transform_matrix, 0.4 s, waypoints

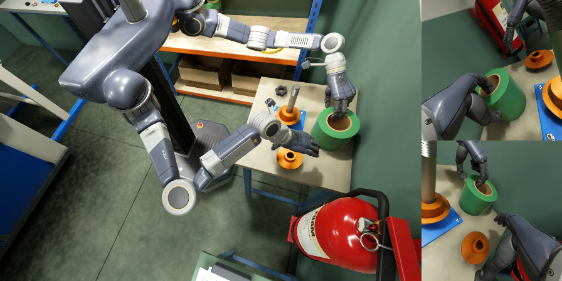R 556 -103 124, 0 0 -100, 95 33 0, 96, tips 16 -21 118, 21 115 118, 4 116 120, -12 116 116, -28 113 96. L 662 100 115, 13 -22 -97, -49 84 -26, 48, tips 15 -16 124, 24 -78 125, 6 -78 125, -10 -41 66, -22 -39 60. Base. Camera 497 -450 835, -30 36 -88, 92 35 -17
right matrix: -0.325 0.946 0.003 0.556 0.946 0.325 0.000 -0.103 -0.001 0.003 -1.000 0.124; gripper: 0.096; thumb: 0.016 -0.021 0.118; index: 0.021 0.115 0.118; middle: 0.004 0.116 0.120; ring: -0.012 0.116 0.116; little: -0.028 0.113 0.096
left matrix: -0.865 -0.485 0.129 0.662 -0.502 0.835 -0.224 0.100 0.001 -0.258 -0.966 0.115; gripper: 0.048; thumb: 0.015 -0.016 0.124; index: 0.024 -0.078 0.125; middle: 0.006 -0.078 0.125; ring: -0.010 -0.041 0.066; little: -0.022 -0.039 0.060
base: 0.000 0.000 0.000

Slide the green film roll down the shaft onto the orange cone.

right matrix: -0.324 0.946 0.003 0.556 0.946 0.324 0.000 -0.102 -0.001 0.003 -1.000 0.124; thumb: 0.016 -0.022 0.118; little: -0.029 0.114 0.095
left matrix: -0.865 -0.485 0.130 0.661 -0.502 0.835 -0.223 0.099 0.000 -0.258 -0.966 0.098; gripper: 0.045; index: 0.023 -0.078 0.125; ring: -0.010 -0.040 0.066; little: -0.021 -0.039 0.059
base: 0.000 0.000 -0.001
